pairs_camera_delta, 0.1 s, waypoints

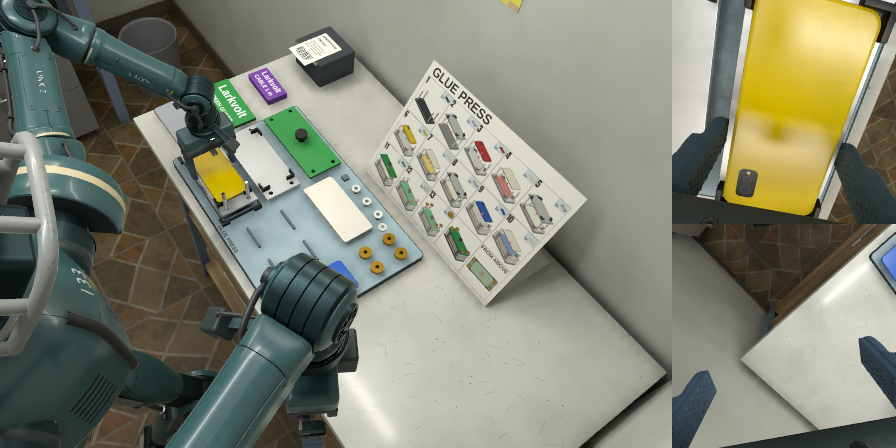R -29 175 623, -4 55 84, -7 -84 54, 110. L -273 -131 1261, -4 55 83, -83 45 -34, 81. Base. Camera 1054, 4 -55 -84

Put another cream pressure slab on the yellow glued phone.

R: position x=+0 y=+0 z=+0 | L: position x=+3 y=-16 z=-25 rotation rx=+0.2 ry=-0.2 rz=-0.4 | base forward=+0 left=+0 turn_left=+0.0
